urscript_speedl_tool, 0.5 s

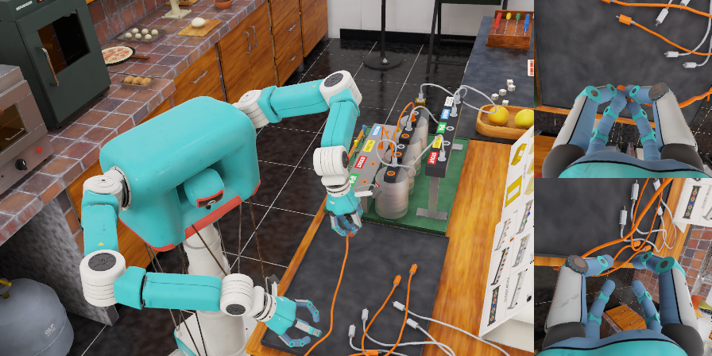R -12 1020 788, 69 72 9, 52 -41 -75, 37, tips 0 -25 123, 24 0 123, 0 25 123, -25 0 123. L 113 949 1035, 20 98 -6, 52 -16 -84, 2, tips 0 12 121, 6 0 118, 0 -3 117, -15 0 123. Base. Camera 1138, -7 59 80, 99 11 0

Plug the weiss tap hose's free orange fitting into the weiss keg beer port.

speedl(in_tool([-0.002, 0.001, -0.001, 0.00, 0.00, 0.00]), a=5) # right
rq_move(181) # right
set_thumb([0.000, 0.000, 0.000]) # right
set_index([0.000, 0.000, 0.000]) # right
set_middle([0.000, 0.000, 0.000]) # right
set_ring([0.000, 0.000, 0.000]) # right
speedl(in_tool([-0.002, 0.001, 0.001, 0.00, 0.00, 0.00]), a=5) # left
rq_move(255) # left
set_thumb([0.000, -0.001, -0.002]) # left
set_index([-0.001, 0.000, 0.001]) # left
set_middle([0.000, 0.002, -0.002]) # left
set_ring([0.002, 0.000, 0.000]) # left
set_base([0.008, -0.005, 0.091])
